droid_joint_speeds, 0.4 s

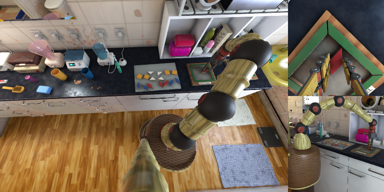R joints 30 37 24 65 0 54 6, 653 -355 40, 1 0 -100, -59 -81 0, 31. Torso joints 247. Camera 35 192 813, 36 3 -93, 9 -100 0

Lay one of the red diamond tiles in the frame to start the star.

[0.00, 0.01, 0.00, -0.01, 0.00, 0.00, 0.00, 0.65, 0.000]
